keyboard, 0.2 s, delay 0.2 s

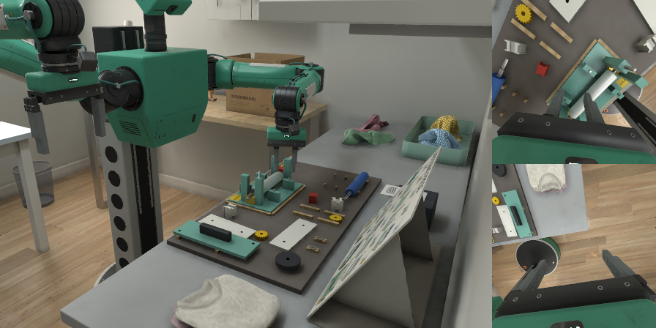R -313 211 684, 0 100 0, -51 0 -86, 110. L 120 429 1101, 0 100 0, -100 0 5, 40. Base. Camera 546, 0 36 93, 100 -1 0

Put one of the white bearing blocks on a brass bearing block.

L> d35 f4 s17 q19 x1
